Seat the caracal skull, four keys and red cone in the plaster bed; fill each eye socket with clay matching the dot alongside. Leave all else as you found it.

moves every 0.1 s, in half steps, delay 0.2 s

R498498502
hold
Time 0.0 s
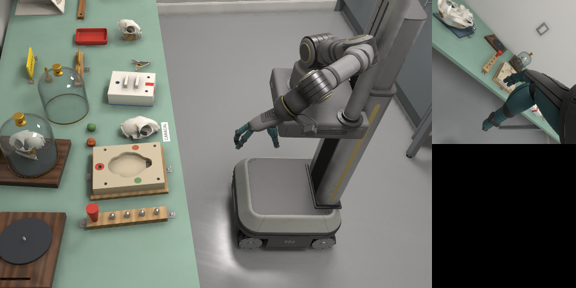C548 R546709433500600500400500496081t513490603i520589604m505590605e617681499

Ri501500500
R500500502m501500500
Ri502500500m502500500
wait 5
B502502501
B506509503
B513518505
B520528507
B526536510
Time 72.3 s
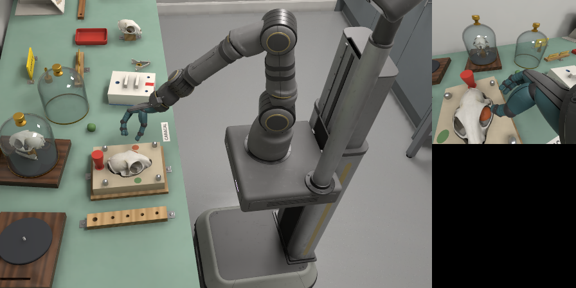C548 R460743466476576439416516553035t513516605i520563606m506563606e553654477

R453500529529448508500
R447500532533444511500
R446502534535442509500
R446502534535442511500
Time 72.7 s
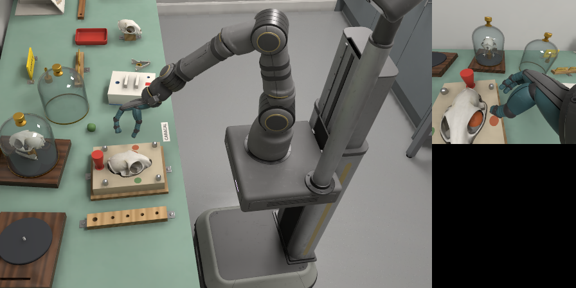C548 R455744470486582445407507535039t513513605i520565606m506566606e548655478

R446502536535442511500
R444504536535442511500
R442504535535442509500
R442506537535442509500
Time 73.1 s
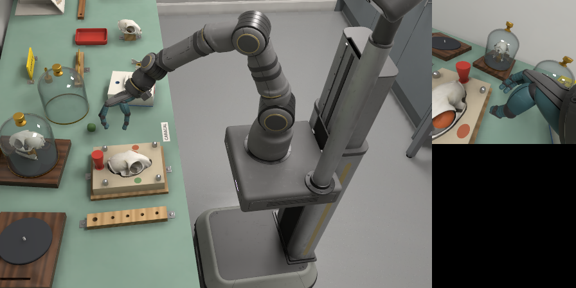C548 R446744476497592460400497501040t513513605i520565606m506566606e537659481

R437508540535442511500
R434512544533442511500
R428518547533442511500
R430524545531444510500
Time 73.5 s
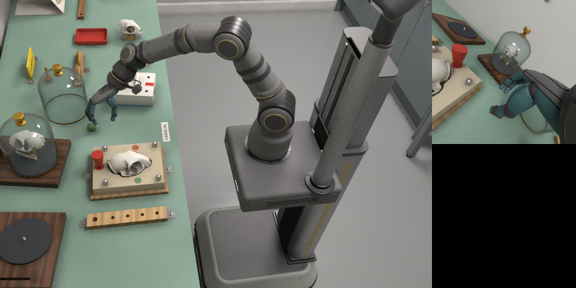C548 R435746483503598480407495465040t513513605i520565606m506566606e526666483

R446532536525458509500
R465536522515476505500
R484526509507490504500
hold
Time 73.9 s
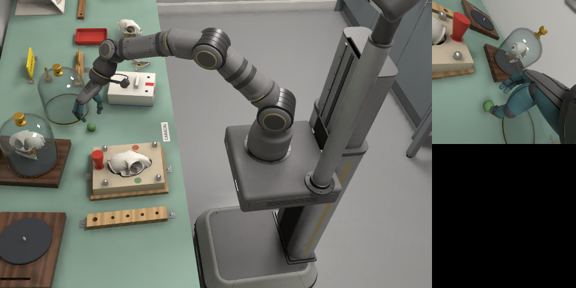C548 R424751491501600498422499438040t513513605i520565606m506566606e514678487

hold
hold
hold
R500514500
R498528500e491512496
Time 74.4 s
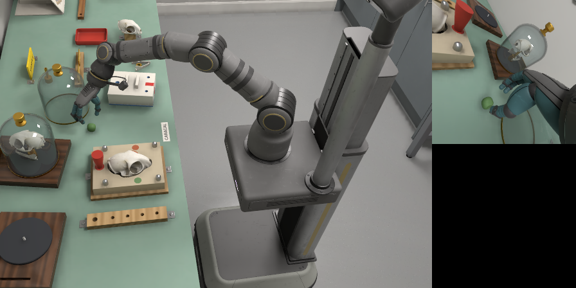C548 R423753492500600500423500436040t513513605i520565606m506566606e512681488

R498542500
R498546500
R500542500
R500534500
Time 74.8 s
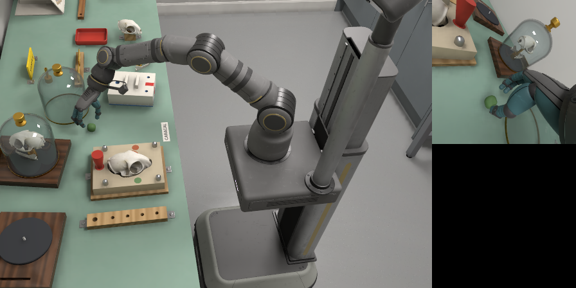C548 R423758492500600500423500436040t513513605i520565606m506566606e510683488

R500518500
hold
hold
hold
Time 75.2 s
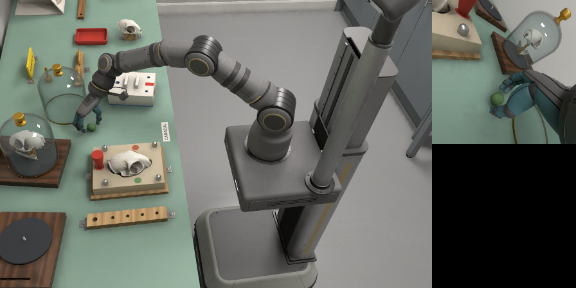C548 R423764492500600500423500436040t513513605i520565606m506566606e509685489

hold
Rt500506500i500494500m500494500
hold
Ri500494500m500494500
R500500500t500505500i500493500m500494500
Rt500504500i500494500m500494500
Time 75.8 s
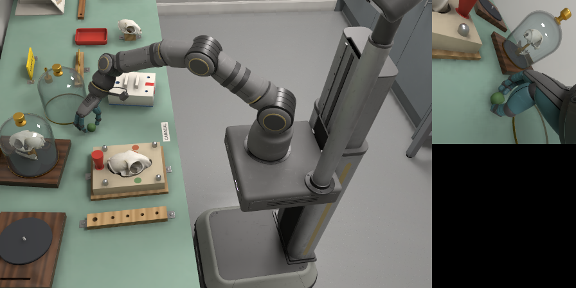C548 R423764492500600500423500436030t513518605i520560606m506561606e509685489

Rt500504500i500493500m500494500
Rt500505499i500492499m500494499
Rt500506499i500491499m500493499
Rt500502499i499494499m500493499
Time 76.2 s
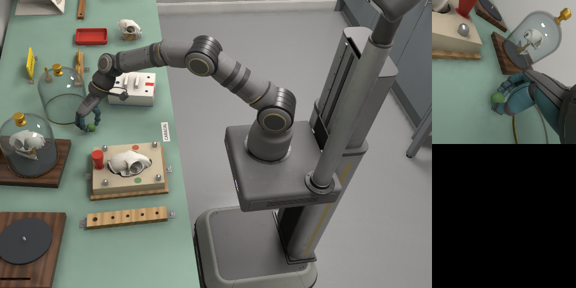C548 R423763492500600500423500436023t513519605i520555606m506555606e509685489

Ri499497499
Rm500493499
Rt501503500m500493499
Rt501505499i499497499m499497498
Rt501510499i499495499m499496498
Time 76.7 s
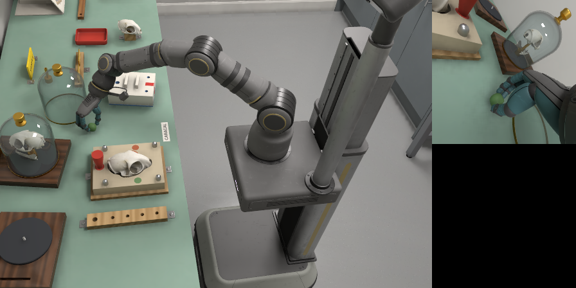C548 R423763492500600500423500436022t512516605i520552606m506550606e509685489

R500490500i499495499
R500472500
R500446500
R500420500t500510498i499494498m500495498
R511408488504498501500
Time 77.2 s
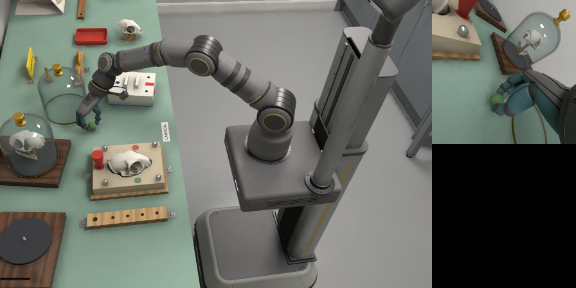C548 R423762492500600500423500436021t513517605i520551606m505550606e509685488

R529410467510496500500
R551426441518492502500
R567446418524488503500
R578460407528486503500
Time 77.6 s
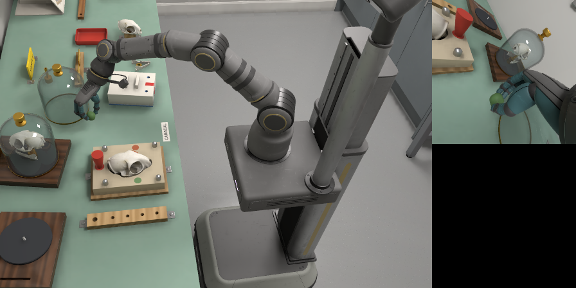C548 R424748490499600502424501435020t513517605i520550606m506550606e514678486

R583468402530486504500
R583474400529486506500
R585480401529486510500
R585488401527486516500
